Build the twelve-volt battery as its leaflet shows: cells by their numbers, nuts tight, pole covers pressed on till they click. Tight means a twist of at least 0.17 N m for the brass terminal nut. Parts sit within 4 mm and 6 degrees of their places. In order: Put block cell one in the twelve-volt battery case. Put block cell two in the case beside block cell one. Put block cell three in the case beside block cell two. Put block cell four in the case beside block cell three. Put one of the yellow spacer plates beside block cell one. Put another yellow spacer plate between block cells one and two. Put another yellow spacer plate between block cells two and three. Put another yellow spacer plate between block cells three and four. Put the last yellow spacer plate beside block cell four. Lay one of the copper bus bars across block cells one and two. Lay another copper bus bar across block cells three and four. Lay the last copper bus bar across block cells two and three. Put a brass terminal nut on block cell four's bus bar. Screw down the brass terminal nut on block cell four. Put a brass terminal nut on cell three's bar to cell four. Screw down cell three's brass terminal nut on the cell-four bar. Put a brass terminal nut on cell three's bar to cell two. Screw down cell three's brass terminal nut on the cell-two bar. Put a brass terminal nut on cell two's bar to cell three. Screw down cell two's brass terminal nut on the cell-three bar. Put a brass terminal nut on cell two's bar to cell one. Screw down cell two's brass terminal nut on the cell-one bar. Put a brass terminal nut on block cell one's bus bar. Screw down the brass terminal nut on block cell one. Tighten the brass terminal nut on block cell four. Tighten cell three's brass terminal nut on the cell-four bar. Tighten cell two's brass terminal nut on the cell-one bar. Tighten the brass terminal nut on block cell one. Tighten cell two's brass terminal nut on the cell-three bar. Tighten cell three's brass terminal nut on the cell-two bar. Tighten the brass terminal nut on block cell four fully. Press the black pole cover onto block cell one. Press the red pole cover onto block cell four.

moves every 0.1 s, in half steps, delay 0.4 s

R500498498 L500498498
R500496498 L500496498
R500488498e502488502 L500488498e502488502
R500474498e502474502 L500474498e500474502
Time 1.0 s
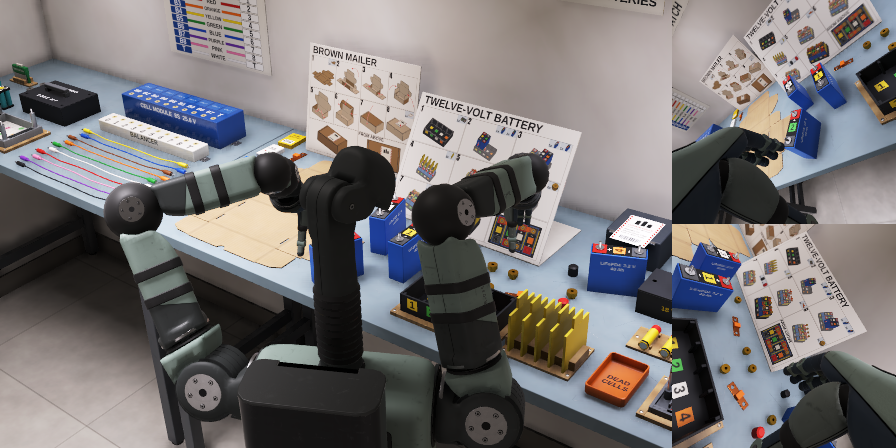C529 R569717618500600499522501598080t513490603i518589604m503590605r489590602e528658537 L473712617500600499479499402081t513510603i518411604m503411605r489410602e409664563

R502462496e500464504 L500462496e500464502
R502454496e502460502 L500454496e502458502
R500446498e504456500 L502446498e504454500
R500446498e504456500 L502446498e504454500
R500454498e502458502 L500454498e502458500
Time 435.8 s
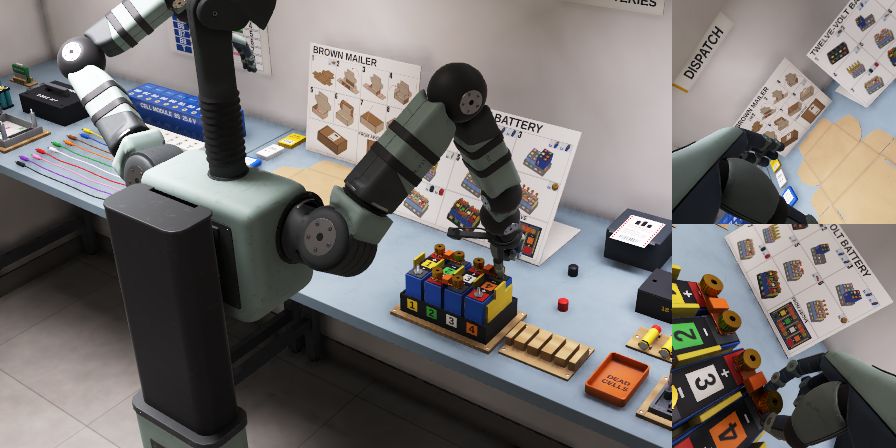C529 R564739622499600500543500590004t511527603i525549605m506537558r492534552e535627579 L435668720500600499438499422081t513510603i518411604m503411605r489410602e365640673

R509498485500542498500t503513495i503486494m500500498r500501498
R509498485500518498500t504516494i503484493m500501498
Ri503483493r500501499
Rt501516494i502482492r500501499
R508500483i503483492
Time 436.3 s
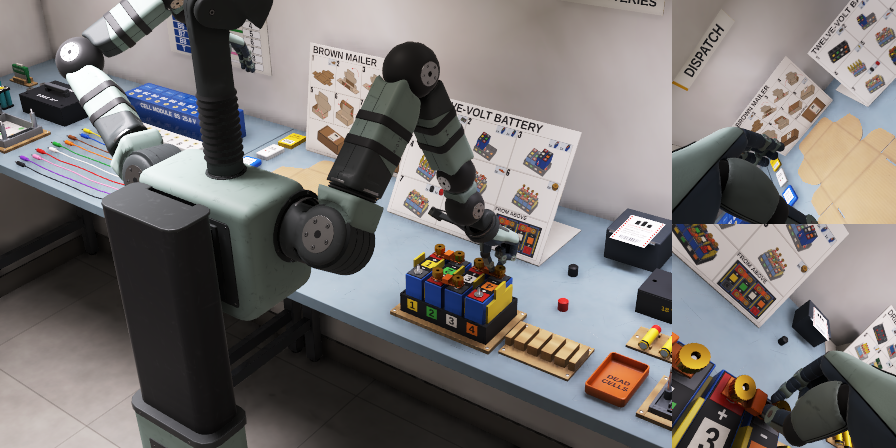C529 R562739624499600500585501552000t514531603i514547604m506537554r492534549e520625597 L434668721500600499438499422081t513510603i518411604m503411605r489410602e365640673

Rt502511496i502489495m500500502r500500501
Rt501499500i500502500m500499503r500499505
R508500481t500490501i499512501m499500506r500498506
R508500481498500500500t499488502i498514501m499499505r500499506
R507500483t499487502i498513501m500500505r500500504
R501498494500498500500i498508500m500500502
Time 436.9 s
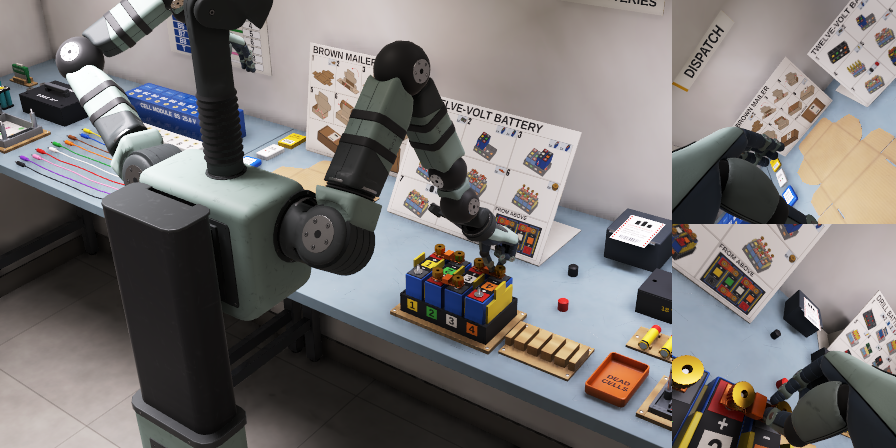C529 R562739624499600501589500546000t513530603i514547604m506538553r492535548e518626599 L434668720500600499438499422081t513510603i518411604m503411605r489410602e365640673

R498498500500490500500t500498500i500501500m500500502
R498498502500480500500t500501500m500500502
R500496500500464500500
R502496498500454500500i500498500m500500502
R503496494500466500500
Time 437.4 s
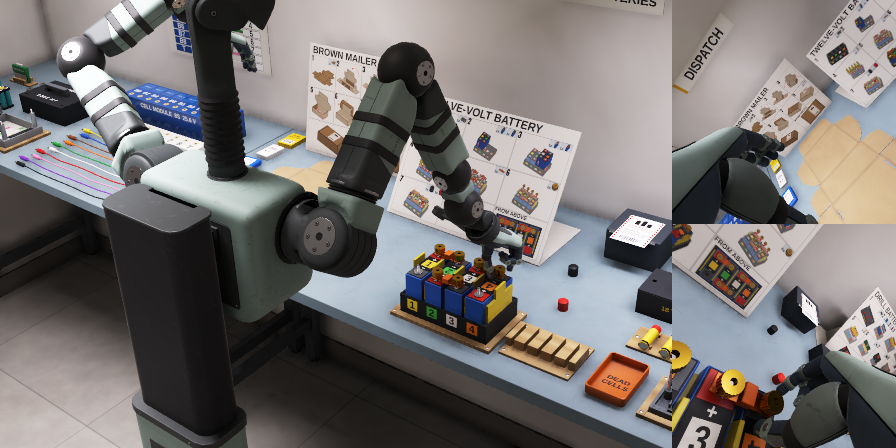C529 R564738622500600501588500547021t512516605i512563605m505537560r492534555e519625597 L435668719500600499437500422081t513510603i518411604m503411605r489410602e365640673

hold
hold
hold
R498500500
hold
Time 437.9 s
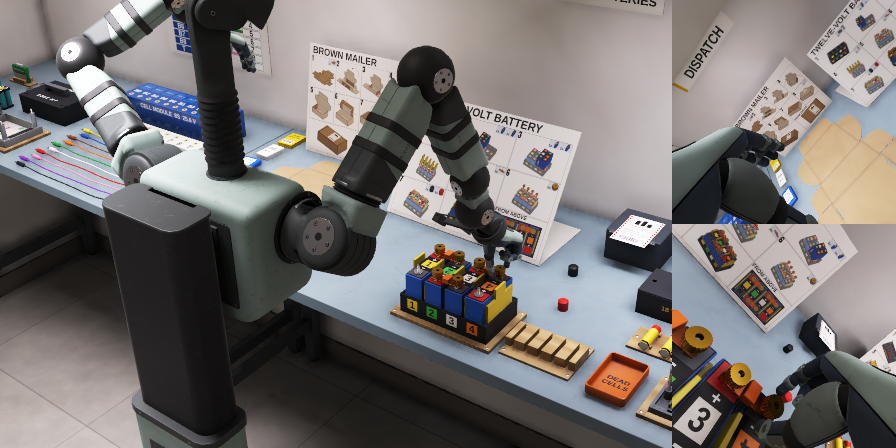C529 R564738622499600500571501570018t512518605i513561605m505536562r492534555e527624588 L434668720500600499438499422081t513510603i518411604m503411605r489410602e365640673

R500490498
R498470498500498500500
R490462505500480500500
R475474516500450500500
R466494525500428500500
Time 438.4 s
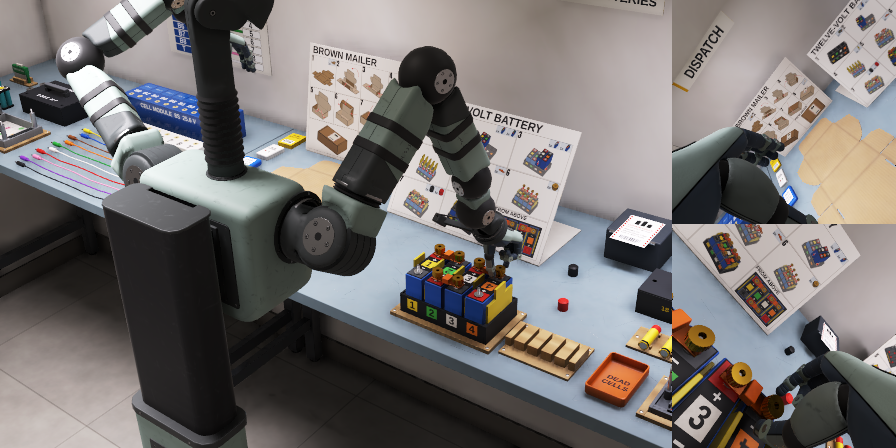C529 R563738622499600500571501570018t512518605i513561605m505536562r492534555e526624588 L434668720500600499438499422081t513510603i518411604m503411605r489410602e365640673

R465510529500420500500
R470524525500432500500
R483532514502462500500
R492530503
R498516498500498500500
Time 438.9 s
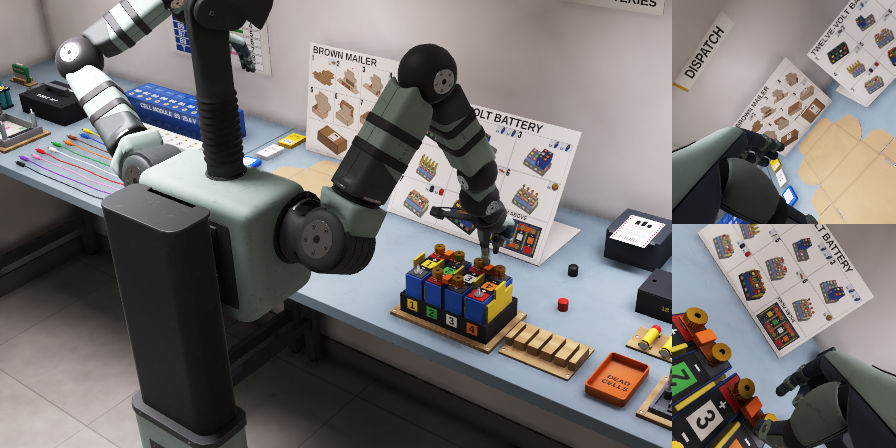C529 R558732627499600500538500592018t512518605i513561605m505536562r492534555e530623581 L434668720500600499438500422081t513510603i518411604m503411605r489410602e365640673

hold
hold
hold
Rt500505500i500496500
Rt500507500i500494500
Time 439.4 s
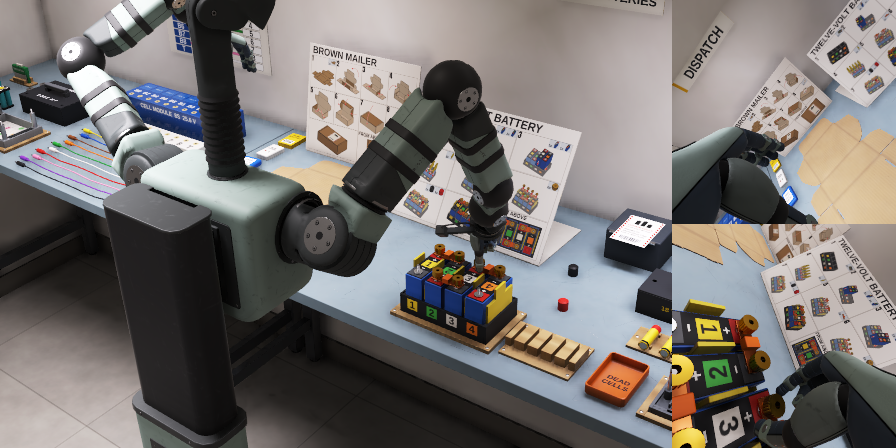C529 R555739630499600500514500599018t512518605i513561605m505536562r492534555e535628582 L434668720500600499438499422081t513510603i518411604m503411605r489410602e365640673

R500498496
Rt500506500i500494500
Rt500506500i500494500
Rt500504500i500499500
Rt501508497i502491497m500500499r500500499
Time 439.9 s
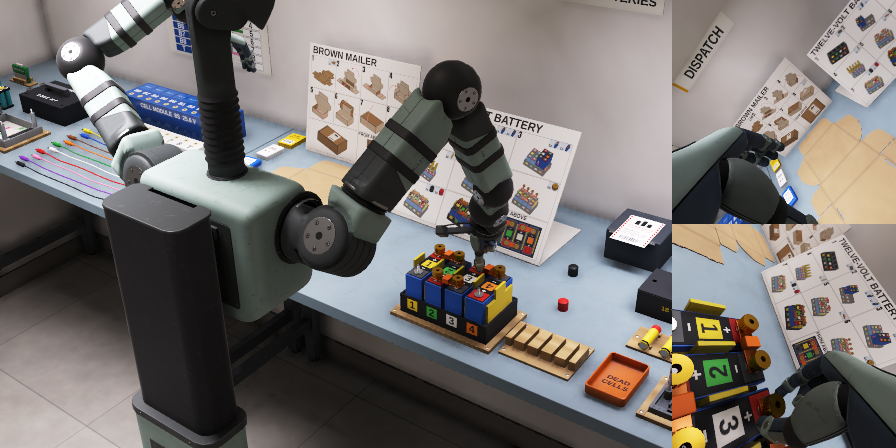C529 R555739630499600500514500599011t513523605i513557606m505536562r492534555e535628582 L434668720500600499438499422081t513510603i518411604m503411605r489410602e365640673

Rt502516494i503483494m500500497r500500497
Rt502523490i504476490
Rt502522491m500500497
Rm500500497r500500498
Rr500500498
Rm500500497r500500498
hold
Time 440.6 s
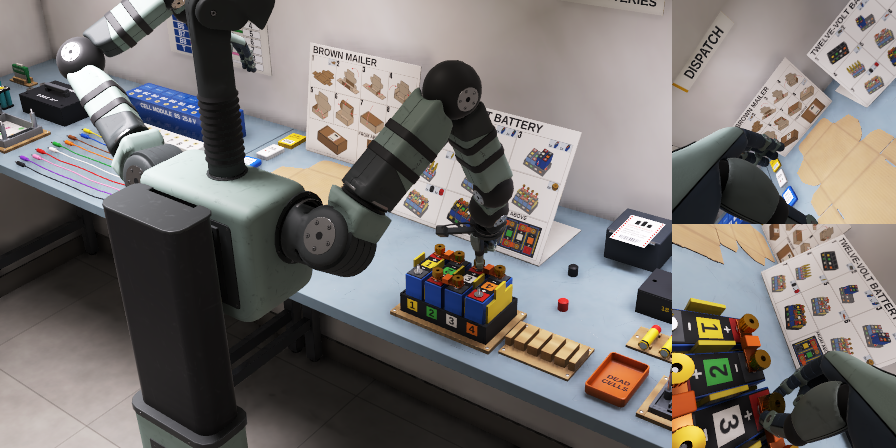C529 R555739630499600500514500599005t513527604i516554606m505537559r492534553e535628582 L434668720500600499438499422081t513510603i518411604m503411605r489410602e365640673

Rt503521491m500500497r500500498
hold
R498498498500510500500
R496498498500536500500t503521492i500477490m500501498r500501498
R496498498500556500500
R498498498500564500500
R502498498500564500500t508522491i504478491r500501499
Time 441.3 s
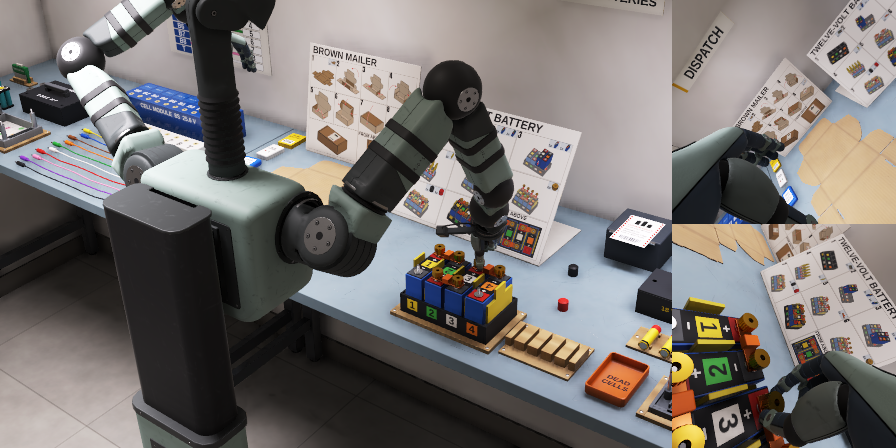C529 R555739630499600500518500598005t514527604i517554606m505537554r492534549e535628582 L434668720500600499438499422081t513510603i518411604m503411605r489410602e365640673

R502498496500566500500
R501498494500566498500t512523491
R502498496500566498500
R502498496502554500500
R501498494502530500500t515523491
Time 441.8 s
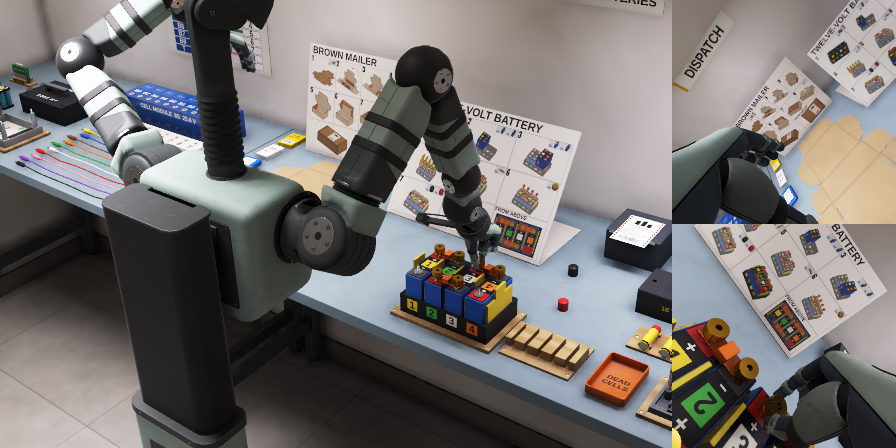C529 R554739630499600500562501578006t507527604i514553605m505538553r492535547e526625591 L434668720500600499438499422081t513510603i518411604m503411605r489410602e365640673

hold
Rt518523491
hold
R494498505t506512496i501488496
R495498507500496502500t498501500i500499500
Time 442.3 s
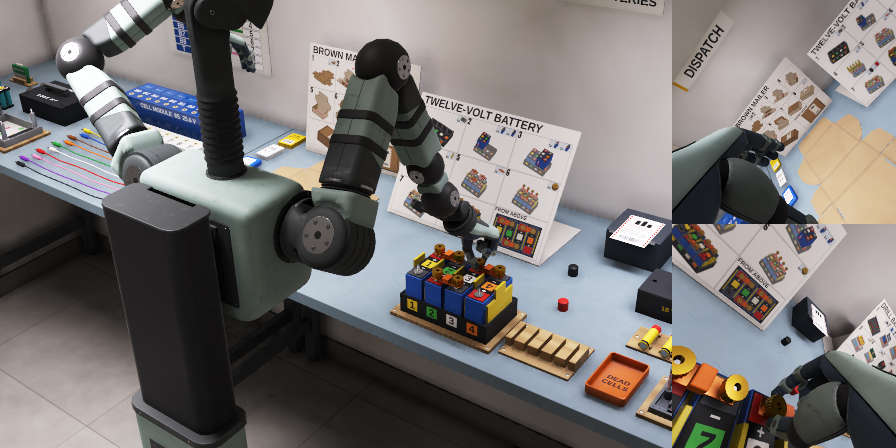C529 R555739629500600500589500545005t508528604i515553605m505538553r492536547e510626604 L434668720500600499438499422081t513510603i518411604m503411605r489410602e365640673

R494498505500488502500t497499500i500501500
R496498502500480502500
R498498500502464502500t501500500i501500500e536496473
R498498500502440500500t501499500i501500500
R500500498500424500500t502496500i501503500e582502434
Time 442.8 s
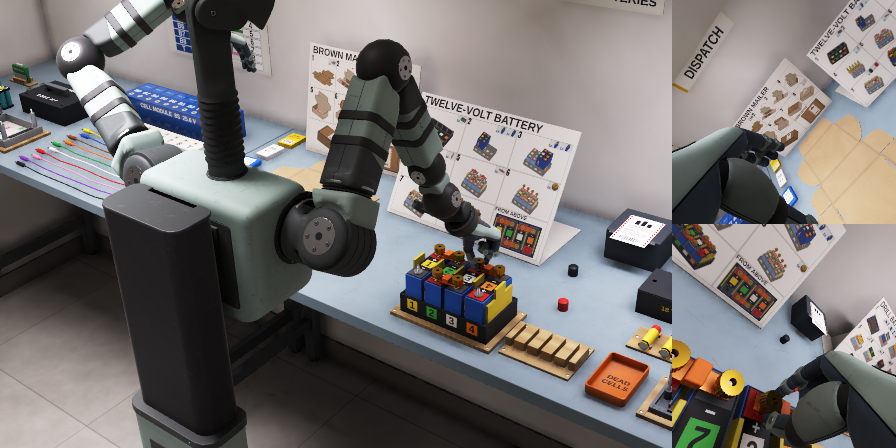C529 R555739629500600500588500547007t509526604i514554606m505538553r492536547e510626604 L434668720500600499438499422081t513510603i518411604m503411605r489410602e365640673

R502500496500416502500t503492499i500505499m500499504r500499504
R502500496500416500500t504493500i499506500m500500505
R502498496502446498500t503496500i498503500m500500506r500500505
R500498498502480500500i498500500m500500505r500499505
R498498500500496500500m500500504
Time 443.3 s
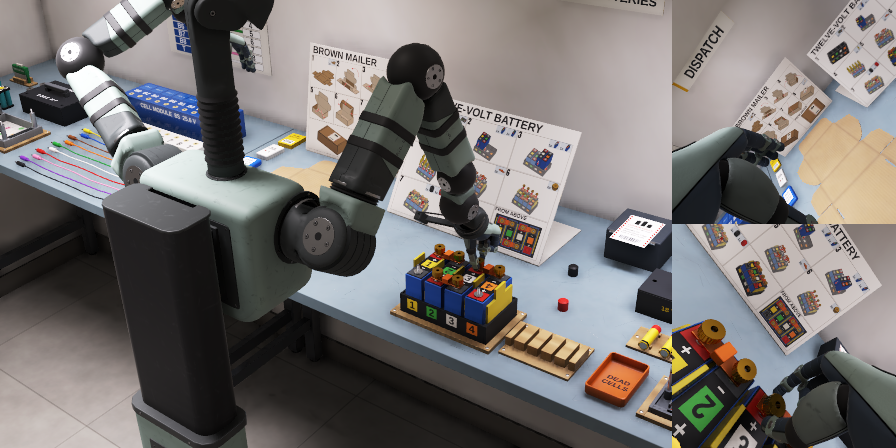C529 R554738630499600500549501587013t509522604i515558606m505537553r492535548e527625589 L434668720500600499438499422081t513510603i518411604m503411605r489410602e365640673

Rt500501500m500499503r500499503
Rt500502500i500498500m500500502
R500500498t500504500i500495500
Rt500504500i500495500
R498500498t500504500i500495500
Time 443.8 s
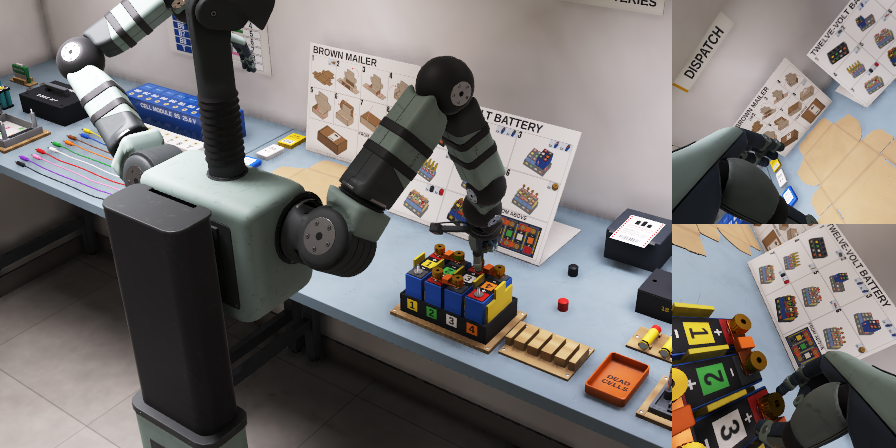C529 R555738630499600500526500597018t512518604i513561605m505537561r492534555e533627584 L434668720500600499438499422081t513510603i518411604m503411605r489410602e365640673

Rt500503500i500495500
Rt500503500i500495500
Rt500503501i500499500
Rt500499500i500498499
R500500496500504500500t501507498i502490497r500500499
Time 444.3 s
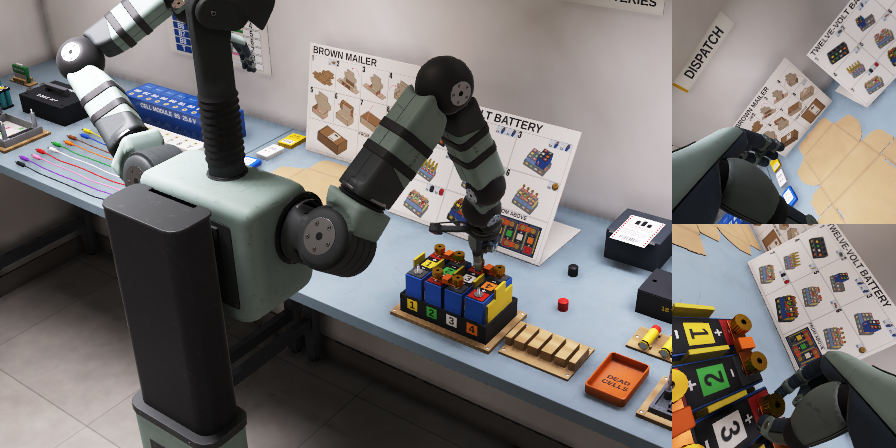C529 R554738630499600500526500597010t512523604i513555606m505537562r492534555e533627585 L434668720500600499438499422081t513510603i518411604m503411605r489410602e365640673

R500500498500528500500t501515495i503481494m500500497r500500497
R500500498500552500500t502521493i504476491
R498498496500564500500t502520493i504478491
R498498496500566500500i503478491m500500497r500500498
R500500496500566500500t506520493r500500498
R501498494500562500500t509520493m500500497r500500498
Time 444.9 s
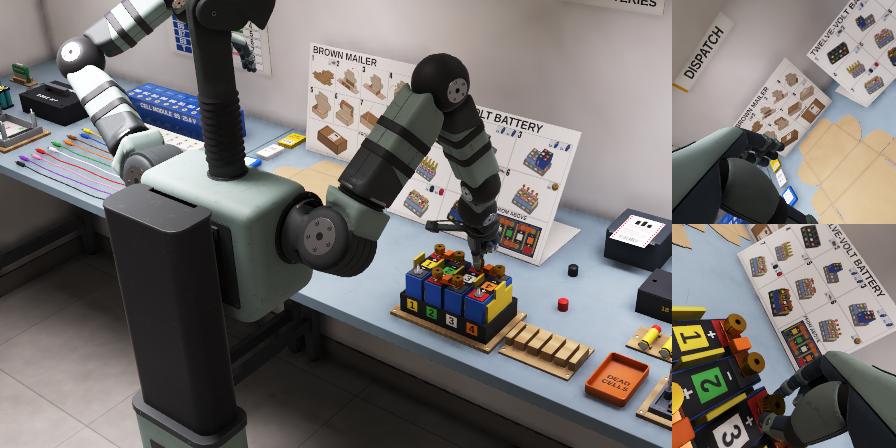C529 R555739630499600500539500592007t512525604i513553605m505537561r492534554e531627586 L434668720500600499438499422081t513510603i518411604m503411605r489410602e365640673

R500498496500540500500
Rt512520493m500500498r500500498
Rt514520492m500500498
hold
Rt512515495i499483492
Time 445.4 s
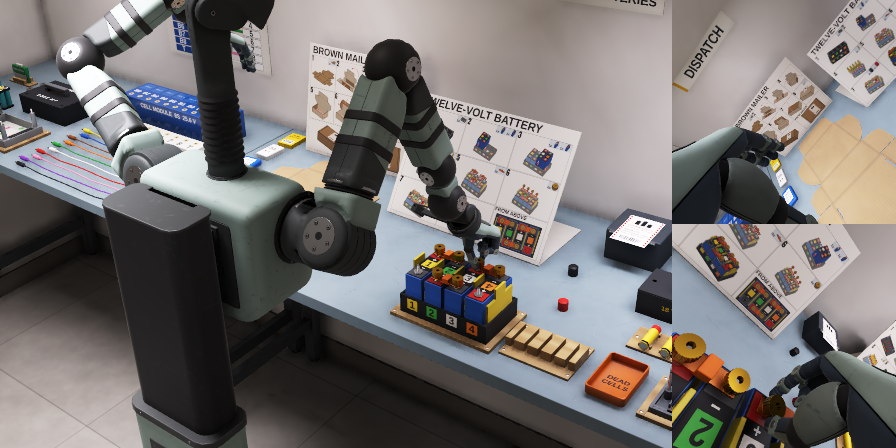C529 R555739630500600500583500555005t505526603i517551605m505537556r492534550e512625602 L434668720500600499438499422081t513510603i518411604m503411605r489410602e365640673

R500498496500496500500t504505499i499494498
R499498494500492500500t499500500i500501500m500500501r500500501
R499498494500484500500t500499500
R499498494500472500500e526498482
R502500496500450500500t501499500i500500499e551500465
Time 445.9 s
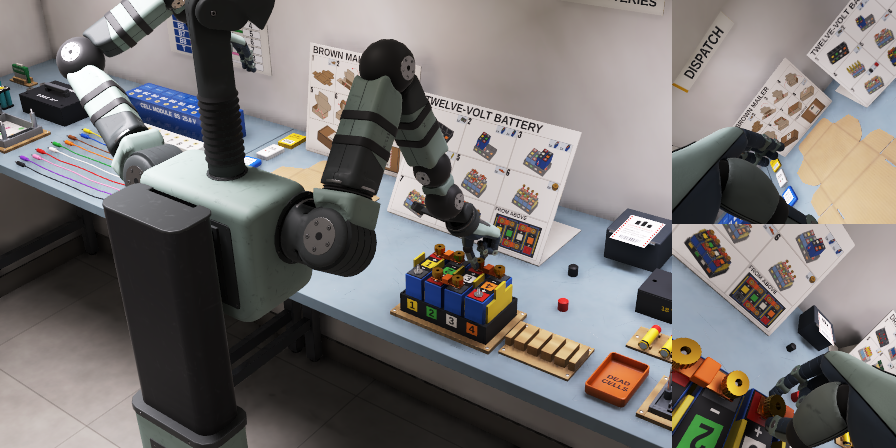C529 R555739630500600500583500555005t506526603i517551605m506537554r492534549e512625602 L434668720500600499438499422081t513510603i518411604m503411605r489410602e365640673

R502500496500430500500t500497500i500501499
R502500496500426500500t502493501i499506500m500500502r500500502
R502498496500434500500t504494501i498507500m500500504r500500503
R500498498500438500500t506496501i496506500m500500505r500500504
R498498500502444500500i497502500m500500505r500500504
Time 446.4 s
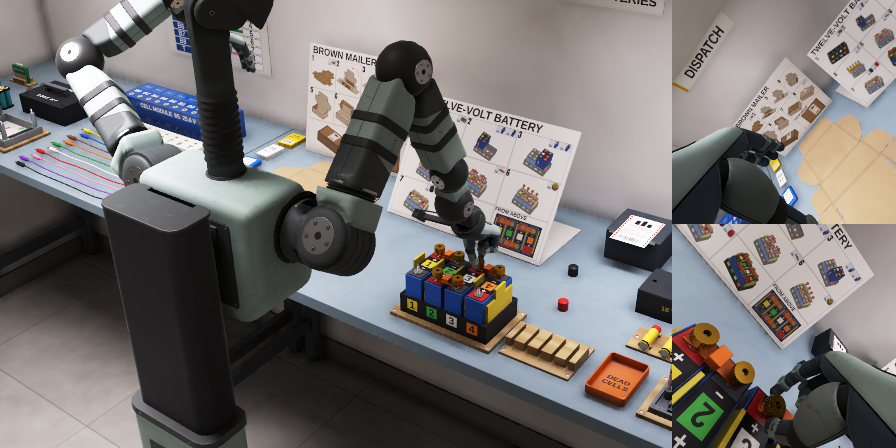C529 R554739630500600500564500577008t506525603i518554606m505537555r492534550e518625597 L434668720500600499438499422081t513510603i518411604m503411605r489410602e365640673

R500498500502462500500t503500500i497499500
hold
Rt501500500
hold
hold
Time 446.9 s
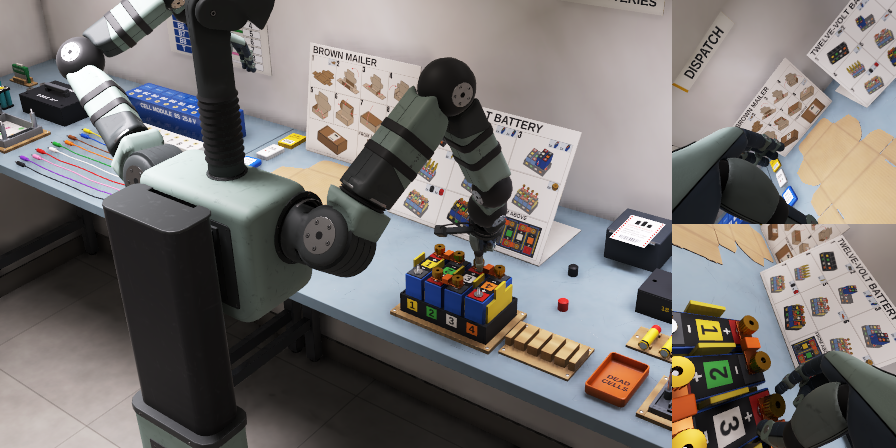C529 R555738630499600501510499600017t511519604i514561606m505537561r492534555e535629584 L434668720500600499438499422081t513510603i518411604m503411605r489410602e365640673

hold
Rt501503500i500496500
Rt501504500i500494500
hold
Rt500504500i500494500
R498500496t500503500i500499499
Rt500503500
Rt500505499i501491498
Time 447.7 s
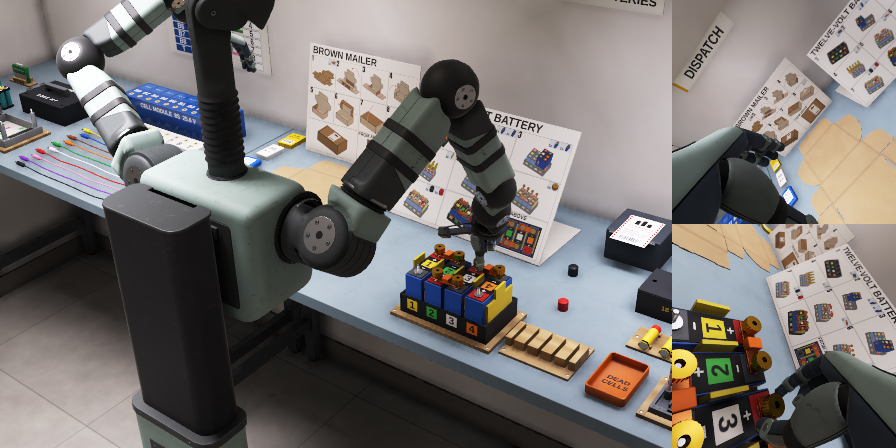C529 R555738630499600501509499600012t513521604i513556606m506537562r492534555e535629584 L434668720500600499438499422081t513510603i518411604m503411605r489410602e365640673

R500500498t501513496i503482495m500500497r500500498
Rt502519493i504475491
Rr500500497
Rt501520493m500500497
Rr500500498
Rm500500497r500500498
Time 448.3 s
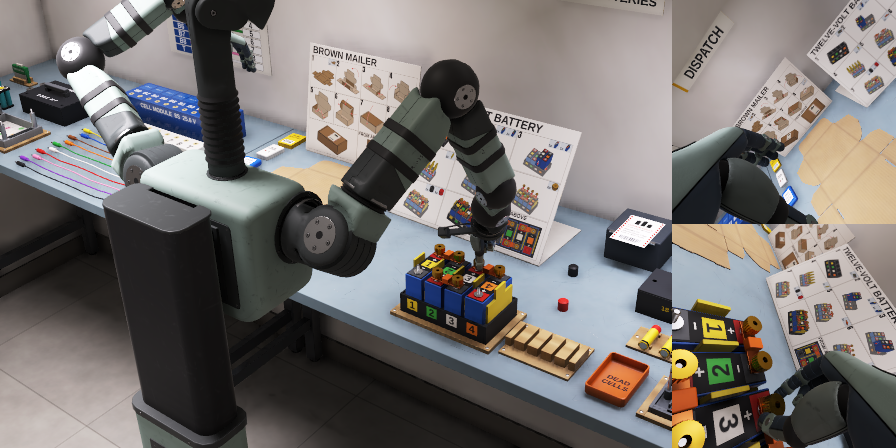C529 R555738630499600501509499600008t513525604i513554606m506537561r492534555e535629584 L434668720500600499438499422081t513510603i518411604m503411605r489410602e365640673

hold
Rm500500498r500500498
hold
R498498496498510500500m500500498r500500498
R498498496498534500500
R498500496500552500500
R498500496500558500500m500501498r500501499
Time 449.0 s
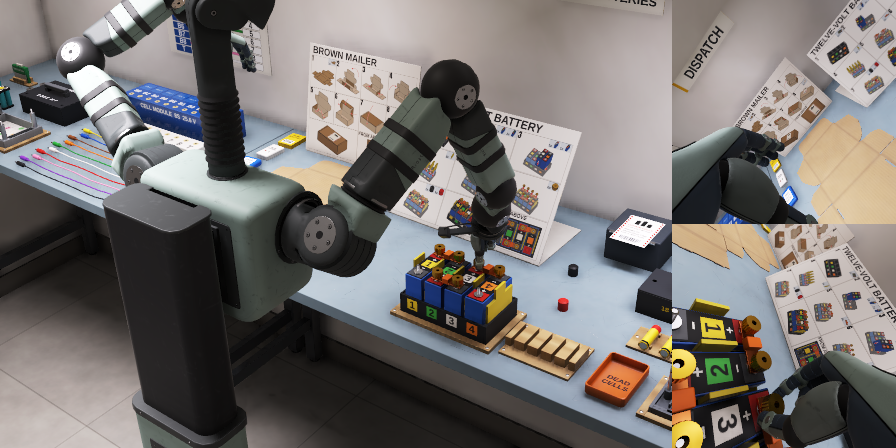C529 R555738630499600501509499600007t514525604i514553606m506537555r492534550e535629584 L434668720500600499438499422081t513510603i518411604m503411605r489410602e365640673

R498498496500560500500
R500498496500560500500t506519493
R500498496500550500500
R500498496500526500500t510519493r499501499
hold
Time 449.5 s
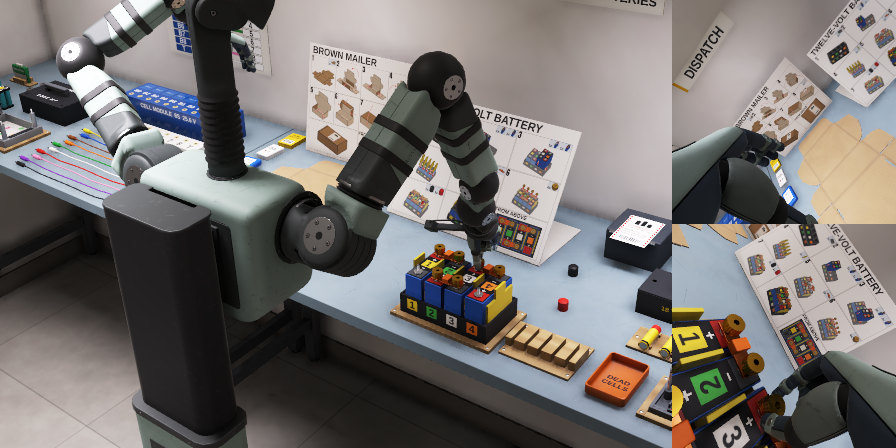C529 R554739630499600500545501589006t509526604i515552606m506538553r492534548e526625591 L434668720500600499438499422081t513510603i518411604m503411605r489410602e365640673

R501500494t513519493
hold
Rt507511497i500487495
R500498496500496500500t500501500i500499500
R499498494500488500500t499500500i500501500
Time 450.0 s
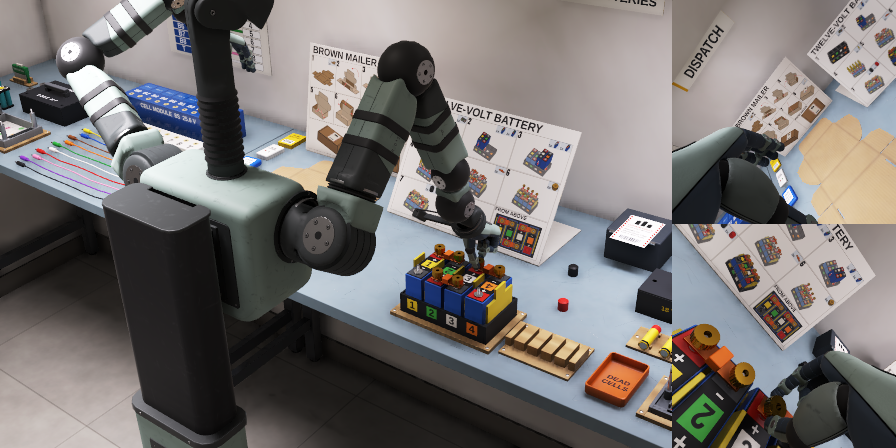C529 R554739630499600500568501573006t507526603i516552605m506538552r491536547e519625597 L434668720500600499438499422081t513510603i518411604m503411605r489410602e365640673

R501498494500480500500t500499500
R504500496500464500500i500500499
R502500496500438500500t500499500
R502500496500430500500t500495500i500503500
R502498498502450500500t503494501i499506500m500499504r500499504
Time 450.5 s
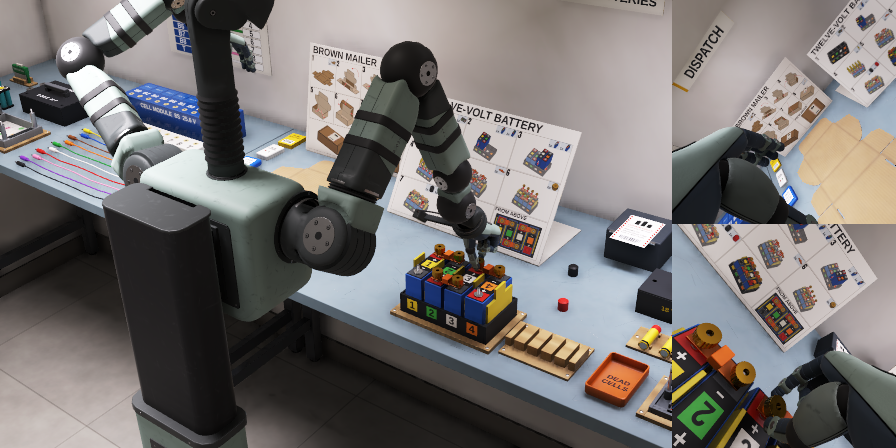C529 R554738630499600500563501577008t506525604i516554606m506538552r491536547e522625594 L434668720500600499438499422081t513510603i518411604m503411605r489410602e365640673

R500498498502474498500t504494501i498506500m500498506r501498505
Rt505496501i497504500m500499506r501498506
R496498498500498500500t503499500i498500500m500500506r500499505
hold
R500500498t501501500m500500503
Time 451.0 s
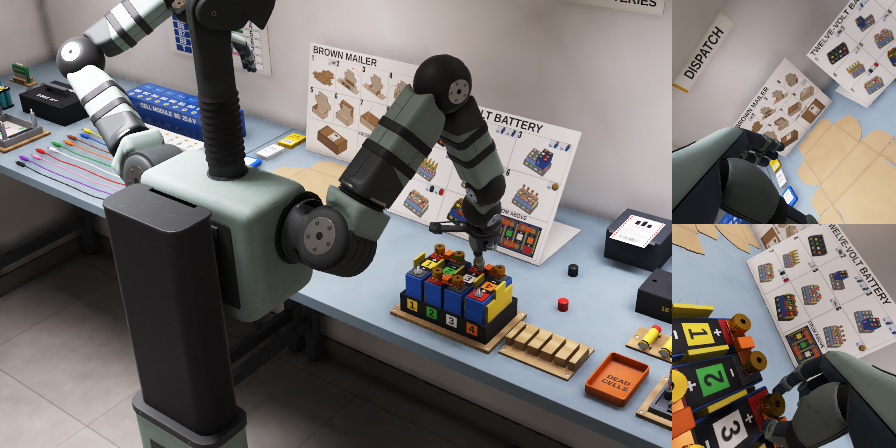C529 R555738630499600501523500597015t508520604i515559606m506537554r491535549e533628585 L435668720500600499438499422081t513510603i518411604m503411605r489410602e365640673

Rt501504500i500496500r500500501
Rt501505500i500494500
Rt500505500i500494500
Rt500504500i500494500
Rt500504500i500498499
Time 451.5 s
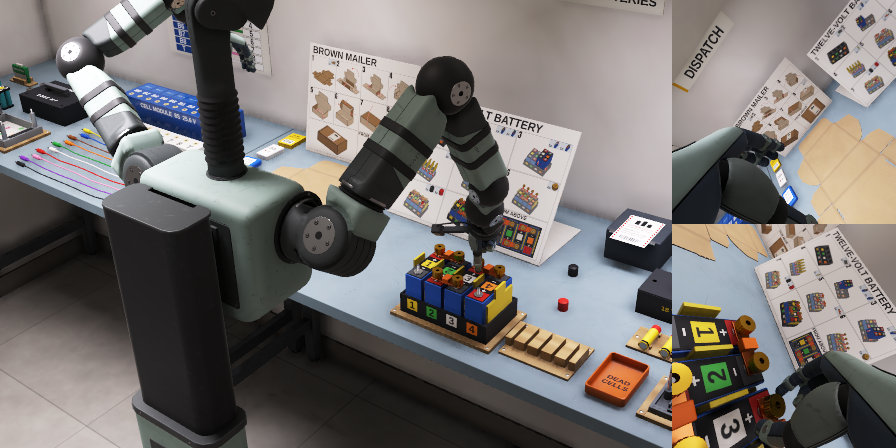C529 R554738630499600500520500598017t512518604i513560606m506537561r491534555e533628585 L434668720500600499438499422081t513510603i518411604m503411605r489410602e365640673

Rt500504500
Rt500506498i501490497
Rt501514495i503482494m500500498r500500498
Rt502520492i504476491m500500497
Rr500500497
Rm500500497
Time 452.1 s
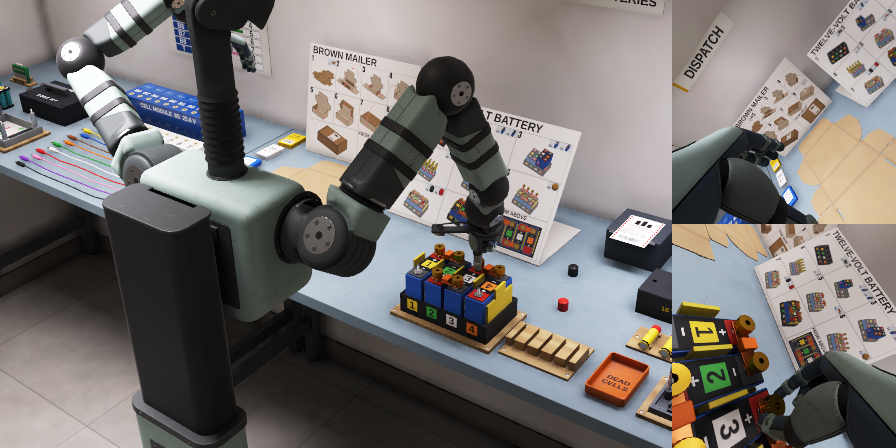C529 R554738630499600500520500598008t513525604i513554605m506537562r491534555e533628585 L434668720500600499438499422081t513510603i518411604m503411605r489410602e365640673

Rm500500497r500500498
Rr500500498
hold
Rm500500497r500500498
hold
R496498496500510502500r500501498
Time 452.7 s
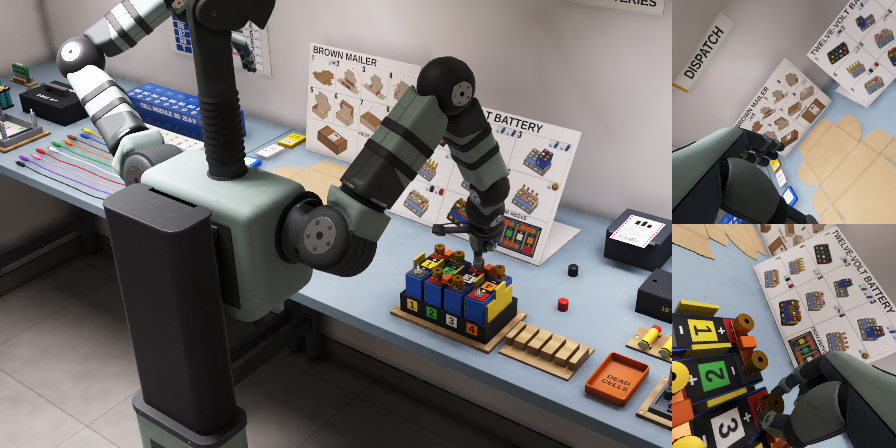C529 R555738630499600501521500598006t514526604i516553606m506537557r491534552e533628585 L434668720500600499438499422081t513510603i518411604m503411605r489410602e365640673

R496498498500532502500
R496498498500552500500t501519493m500501499r500501498
R496498498500558500500
R496498498500560500500e433492560
R498498498500560500500t507519493r500501499
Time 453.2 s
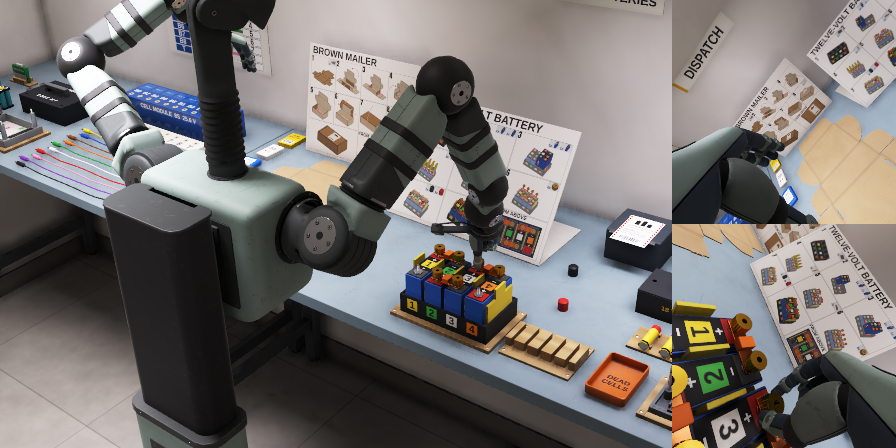C529 R555739630498600501531500595006t513526604i516553606m506537554r491534549e531627586 L434668720500600499438499422081t513510603i518411604m503411605r489410602e365640673

R500498498500550500500
R500498496500526498500t511519493
R500498496
R502498496500502500500t514520493r500501500
hold
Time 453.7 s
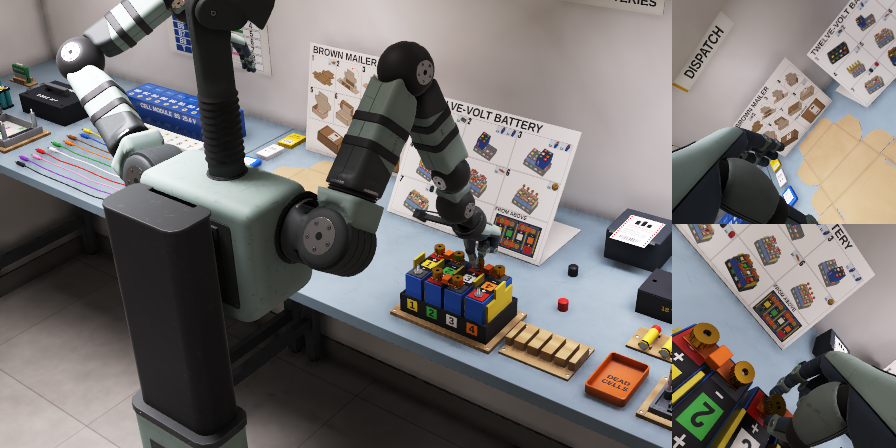C529 R554739630499600500574501567005t507527603i518551605m506538553r491535547e516625600 L434668720500600499438499422081t513510603i518411604m503411605r489410602e365640673

R500498496t515520492i499479490
R500498496500498500500t508511497i498487495
R500498496500494500500t500501500i499499500r500499500
R500498496500490500500t499500500i501500500
R502498496500482500500t500499500i501500500
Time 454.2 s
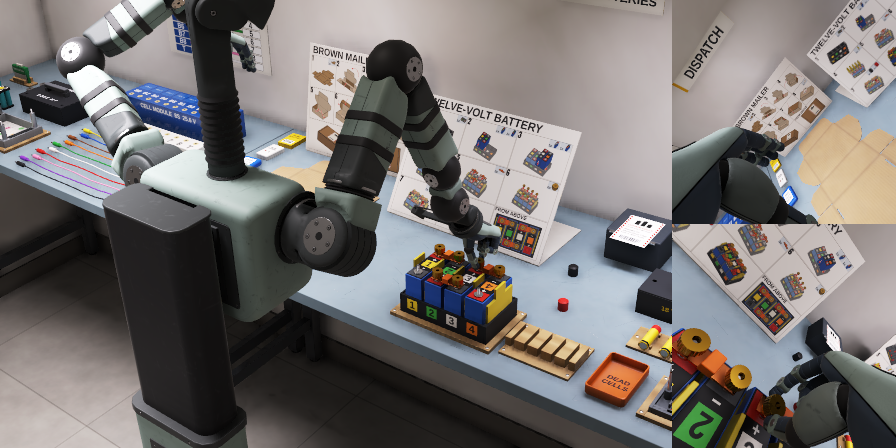C529 R555739630500600500576500565005t508526603i518551605m506538553r491537547e514625601 L434668720500600499438499422081t513510603i518411604m503411605r489410602e365640673

R502500496500464500500i501500500
R502500496500440500500t501499500i500500499
R502500496500424500500t501496500i501504500
R502498496500424500500t503494500i498507499m500499504r500499504
R500498496500440500500t504495500i496507499m500499506r500498505
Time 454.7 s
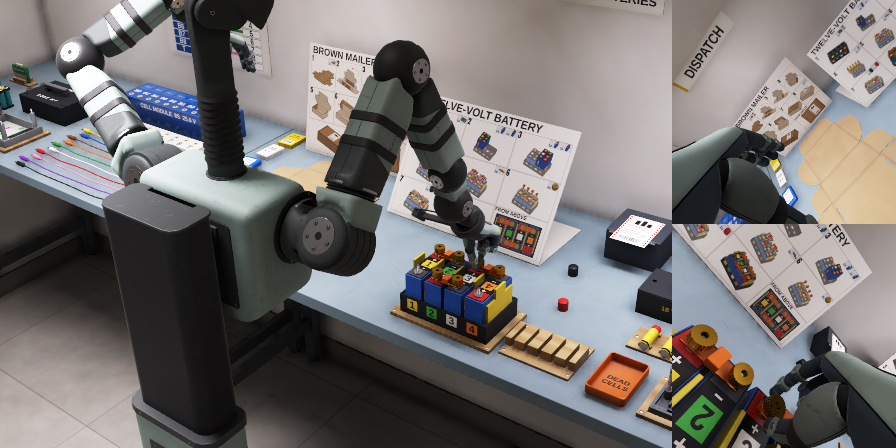C529 R554738630499600500564500576008t507524604i518554606m506538553r491536547e520625596 L434668720500600499438499422081t513510603i518411604m503411605r489410602e365640673

R498498498500468500500t504497501i496504500m500499506r500499507
Ri497500500m500500505
Ri498499500m500500504r500500503
Rt501500500r500500502
Rt501504500i499498500
